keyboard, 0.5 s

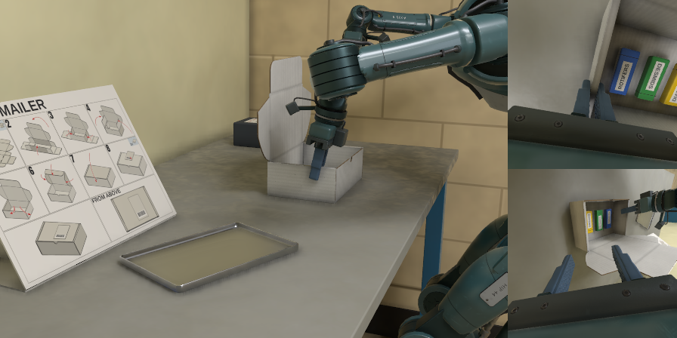R 246 179 1733, -24 75 -62, -13 -66 -74, 60. L 139 352 1392, -19 98 9, 39 -1 92, 9. Base. Camera 416, 0 24 97, 100 0 0

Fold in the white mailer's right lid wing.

R> a14 f17 w18 k22 e27 l24 L> x9
